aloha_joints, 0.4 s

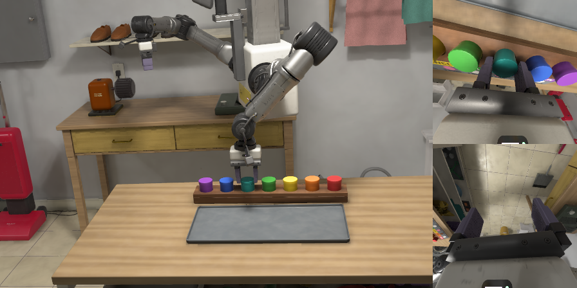R joints 125 51 -101 109 -64 98 -123, 453 -251 330, 0 0 -100, 0 -100 0, 94. L joints 20 125 -60 133 94 -43 90, 212 521 76, 0 0 -100, 96 -29 0, 43. Torso joints 340. Base. Camera 546 2113 763, -14 -93 -33, -98 18 -8
[0.353, 2.182, -1.050, 2.327, 1.644, -0.752, 1.575, 0.46, 2.182, 0.887, -1.769, 1.894, -1.120, 1.717, -2.140, 1.00, 0.340, 0.000, 0.000, 0.000]

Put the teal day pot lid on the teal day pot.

[0.353, 2.182, -1.050, 2.327, 1.643, -0.752, 1.576, 0.62, 2.182, 0.887, -1.769, 1.894, -1.120, 1.717, -2.140, 1.00, 0.340, 0.000, 0.000, 0.000]
